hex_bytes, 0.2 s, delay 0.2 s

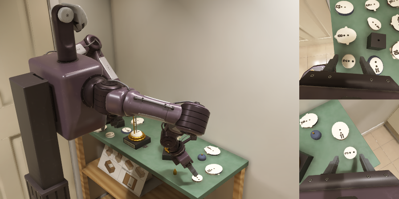R 155 887 1220, 48 86 15, 30 0 -95, 61. L -253 898 1636, -25 87 43, 87 0 50, 63. Base. Camera 948, -1 41 91, 100 3 0

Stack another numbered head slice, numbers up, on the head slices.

84380B81698482857871D7FC8047FD8008008006D1800800800
